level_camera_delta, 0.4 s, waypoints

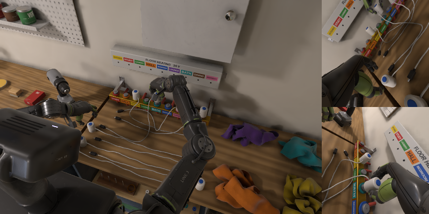R -7 724 779, 2 97 23, -66 -16 73, 27, tips 15 24 124, 24 67 125, 5 65 125, -11 43 55, -22 42 51. L -345 791 681, -2 98 21, -69 14 -71, 51, tips 15 -14 125, 24 -80 125, 6 -80 125, -10 -40 66, -22 -39 59. Base. Camera 875, 1 72 70, 100 -1 0

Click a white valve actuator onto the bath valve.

R499501504500502499485t503530490i498484495m500487495r500499500l500500500 L501500499500500500501t500500499i500500500m500500500r500500500l500500500 B500500500
